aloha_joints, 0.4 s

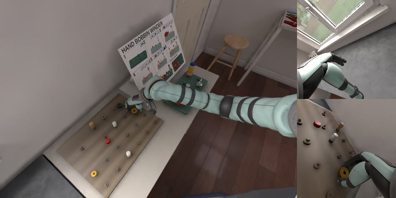R joints 1 37 20 99 56 -81 31, 422 -518 20, 0 0 -100, 95 -31 0, 26, tips 13 20 104, 20 58 106, 6 58 105. L joints 68 -16 26 107 42 -162 56, 538 159 318, 0 0 -100, -100 0 0, 81, tips 13 10 103, 18 -89 104, 3 -90 105. Torso joints 265. Base. Camera 402 -136 612, -7 -60 -79, -100 8 3
[1.191, -0.272, 0.455, 1.859, 0.741, -2.832, 0.984, 1.00, 0.013, 0.010, 0.103, 0.018, -0.089, 0.104, 0.003, -0.090, 0.105, 0.020, 0.651, 0.356, 1.731, 0.974, -1.410, 0.548, 0.32, 0.013, 0.020, 0.104, 0.020, 0.058, 0.106, 0.006, 0.058, 0.105, 0.265, 0.000, 0.000, 0.000]

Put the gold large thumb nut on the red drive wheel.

[1.191, -0.273, 0.456, 1.860, 0.741, -2.833, 0.983, 1.00, 0.013, 0.010, 0.103, 0.018, -0.089, 0.104, 0.003, -0.090, 0.105, 0.009, 0.679, 0.374, 1.772, 1.030, -1.458, 0.565, 0.12, 0.014, 0.028, 0.102, 0.020, 0.055, 0.104, 0.005, 0.055, 0.104, 0.265, 0.000, 0.000, 0.000]
